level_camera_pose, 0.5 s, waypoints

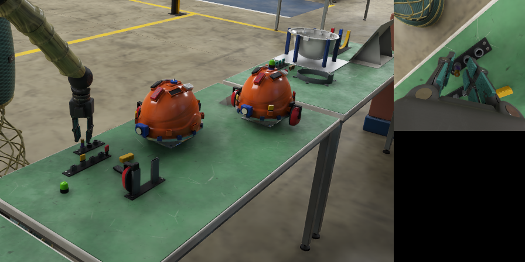R -384 817 1617, -1 100 0, 100 1 -1, 29. Base. Camera 875, 2 43 90, 100 -5 0
R404704654499600500600501499029 B500500500

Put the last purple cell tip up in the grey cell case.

R404704654500600500600500499000
